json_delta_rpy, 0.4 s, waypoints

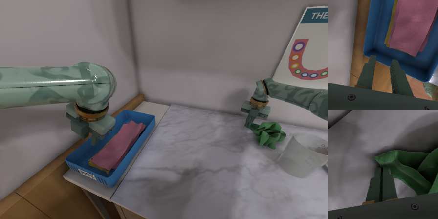R 496 -658 15, 0 0 -100, -90 -44 0, 1. L 568 56 152, 32 31 -90, -63 -63 -44, 26. Base. Head -25 32. Camera 227 -37 424, 77 -36 -53, -42 -91 0

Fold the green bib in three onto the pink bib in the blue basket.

{"right": {"position": {"x": 5.4, "y": 26.4, "z": 50.1}, "rotation": {"roll": 2.4, "pitch": -3.4, "yaw": 1.1}, "grip": 0.00}, "left": {"position": {"x": -7.9, "y": -31.4, "z": 4.3}, "rotation": {"roll": -8.6, "pitch": 0.9, "yaw": -2.2}, "grip": 0.27}}
